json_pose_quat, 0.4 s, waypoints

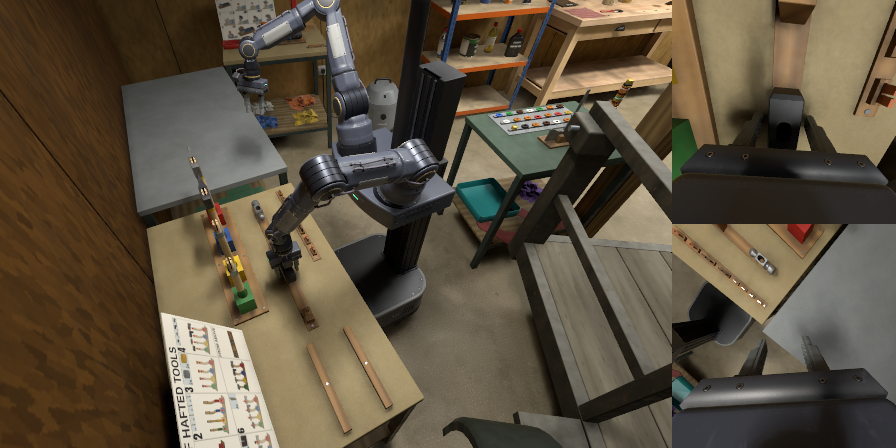R 374 -428 1081, 13 12 -98, 71 -71 0, 49. L 487 121 749, 0 0 -100, -100 0 0, 60. Base. Camera 622 800 1746, -30 -60 -74, -89 45 -1
{"right": {"position": [0.374, -0.428, 1.081], "rotation": [0.033, -0.920, -0.382, -0.082], "gripper": 0.049}, "left": {"position": [0.487, 0.121, 0.749], "rotation": [0.001, -0.707, 0.707, 0.001], "gripper": 0.060}, "base": [0.000, 0.000, 0.000]}

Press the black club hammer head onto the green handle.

{"left": {"rotation": [0.001, -0.707, 0.707, 0.000], "gripper": 0.020}}
